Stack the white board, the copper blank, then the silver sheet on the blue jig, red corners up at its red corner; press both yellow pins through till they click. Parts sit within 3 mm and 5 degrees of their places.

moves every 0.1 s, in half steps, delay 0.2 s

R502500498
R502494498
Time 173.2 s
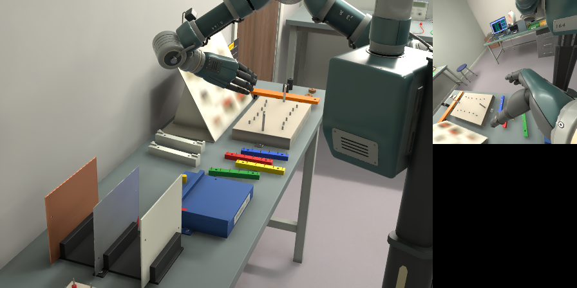C525 R517627629528554579594503465096t515488623i521606624m504606625r487607622l472604602e547560602

R502480498e498484500
R500464498e498468500
R500460498e496464501
R503472496e498474502
R502486498
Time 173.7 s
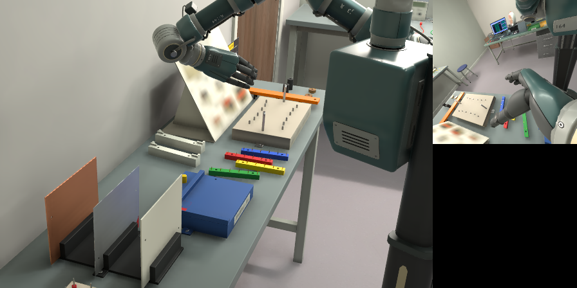C525 R517622629528554579594503465096t515488623i521606624m504606625r487607622l472604602e547556602

hold
hold
hold
hold
B498503502
B492511507
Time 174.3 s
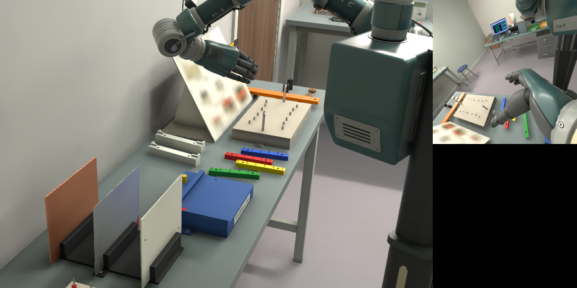C525 R517620629528554579594503465096t515488623i521606624m504606625r487607622l472604602e547552602

B483522515
B474533523
B467541530
B462547534
B459550536
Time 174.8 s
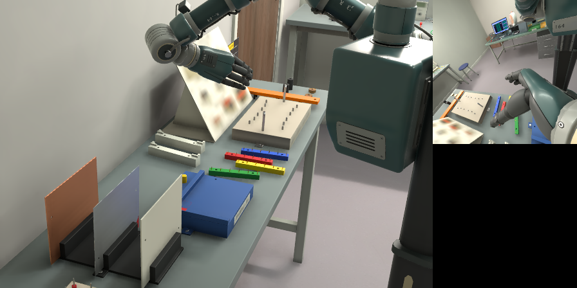C525 R512620613524554580595503469096t515488623i521606624m504606625r487607622l472604602e544552591

B458551536
B459550535
B463546533
B469539528
B476530522
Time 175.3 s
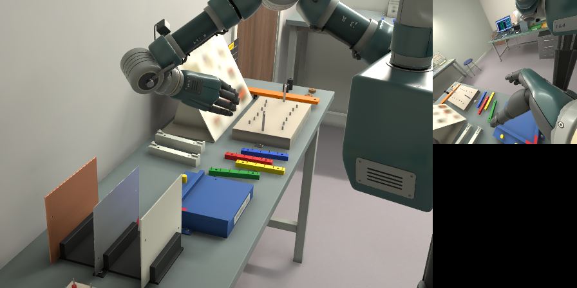C525 R502620567514554583598503481096t515488623i521606624m504606625r487607622l472604602e536552551

B484520515
B492510507
hold
hold
hold
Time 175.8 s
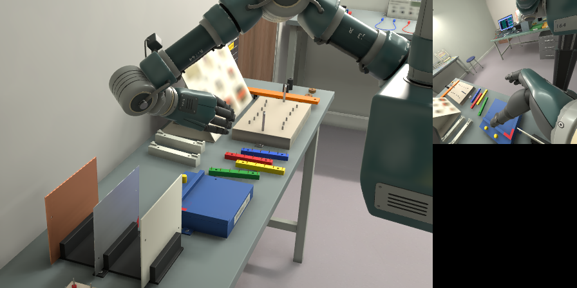C525 R499620546509554584599503487096t515488623i521606624m504606625r487607622l472604602e534553528

hold
hold
hold
hold
hold
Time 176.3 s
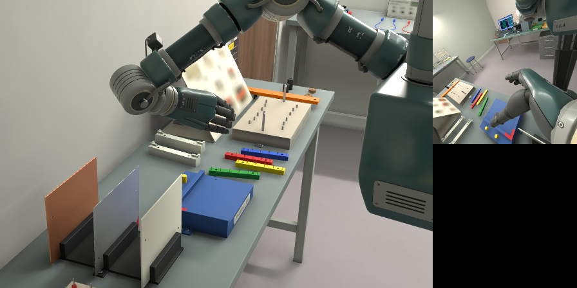C525 R499620547509554584599503487096t515488623i521606624m504606625r487607622l472604602e534552529

hold
E488502
E464505
E430510
E397515
E369519
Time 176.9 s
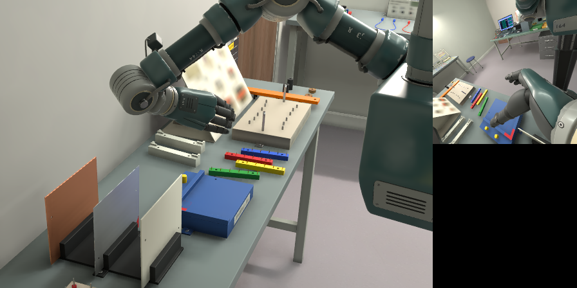C525 R499620547509554584599503487096t515488623i521606624m504606625r487607622l472604602e534552528

E351522
E345523
E353522
E372519
E402515
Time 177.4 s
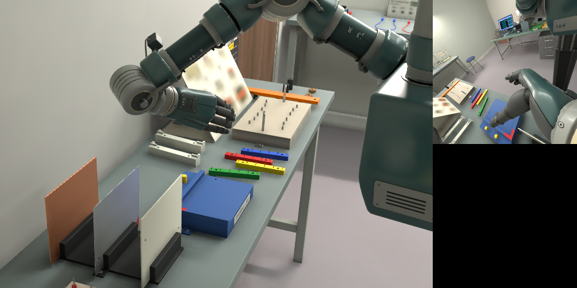C525 R499620547509554584599503487096t515488623i521606624m504606625r487607622l472604602e534552528

E438509
hold
hold
hold
hold
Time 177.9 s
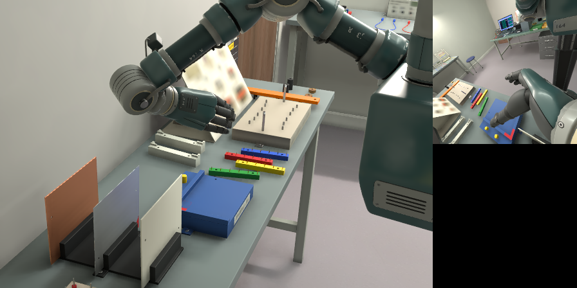C525 R499620547509554584599503487096t515488623i521606624m504606625r487607622l472604602e534552528

hold
hold
R505508489489510506500t500502501i500498501m500498500r500498500l500499501e498510523
R507518479480522512500t500507501i500493501m500492500r500492500l500495503e498518545
R508524477475528515500t500511501i500489501m500488500r500488500l500492504e500524561
R508524477475528515500t500512500i500487500m500488500r500488500l501492504e503528566
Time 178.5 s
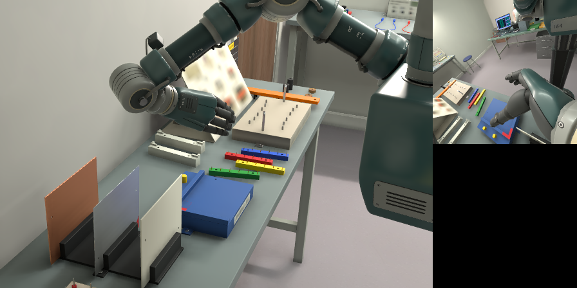C525 R500621545511558581598505483096t515489624i521604625m504605625r487605622l472603603e534553530

R508524477473528513500t500512500i500489500m500488500r500488500l501492504e505534569
R507522476473528513500t500512500i500489500m500488500r500488500l500492503e505540569
R507522476475530512500t500514500i500488500m500488500r500488500l500491502e507538562
R507522476476530510500t500513500i500489500m500488500r500488500l500488501e508530549
R504522476476530510500t500511500i500488500m500488500r500488500l500488500
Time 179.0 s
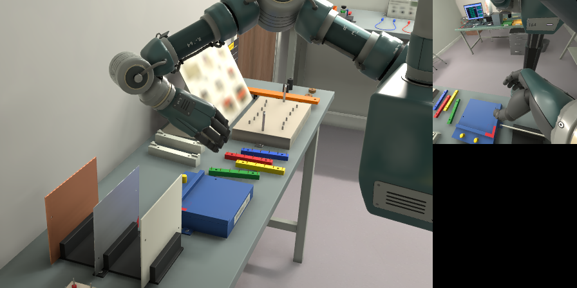C525 R501628539521576561590510457061t515509624i521584626m504585625r488585622l472590609e535560546

R502520474475530509500t500509500i500488500m500488500r500488500l500489500
R501518476475532509500t500509500i500494500m500495500r500495500l500489500
R502518477475532506500t500502500i500495500m500495500r500496500l500495500
R501518479476532505500t500503500i500498500l500496500
R500518477476532505500i500497499m500498499r500498500
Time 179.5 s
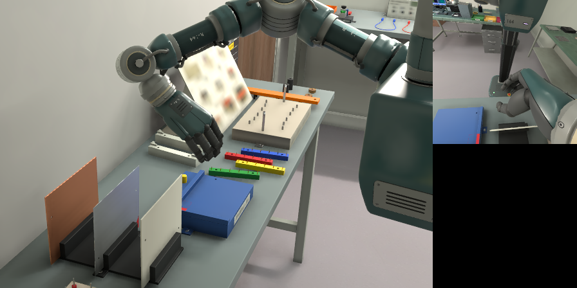C525 R502634532528589536573504432029t515525624i521568626m504569625r488569622l472571609e538565558

R498518479477534506500t501509498i500495499m500498499
R498516479477534506500t500501500i500499500m500499500
R498516479477534503500t500504499i500498500m500498500
R497514480476532502500t499497501i500503501m500501501
R497516480476534502500
